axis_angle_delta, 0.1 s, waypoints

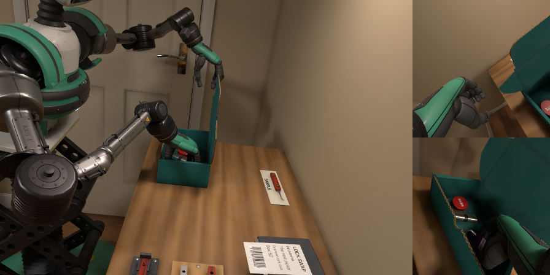R 425 -76 19, 0 0 -100, 87 50 0, 33, tips 14 20 124, 21 69 126, 4 67 125, -12 64 122, -28 64 109. L 483 189 203, 0 0 -100, -100 0 0, 30, tips 15 -25 125, 21 -69 125, 4 -69 125, -12 -70 122, -27 -72 110. Base. Camera 436 -917 532, 6 90 -43, 99 0 12

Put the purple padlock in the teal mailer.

right position: 0.0 0.0 -0.2; gripper: 2.0; thumb: 0.1 0.0 0.0; index: 0.0 -0.1 0.0; middle: 0.0 -0.1 0.0; ring: 0.0 -0.1 0.0; little: 0.0 0.1 0.0
left position: 0.0 -0.1 0.0; gripper: 2.9; index: 0.0 0.0 -0.1; middle: 0.0 0.1 -0.1; little: 0.0 -0.1 0.0
base: 0.0 0.0 0.0
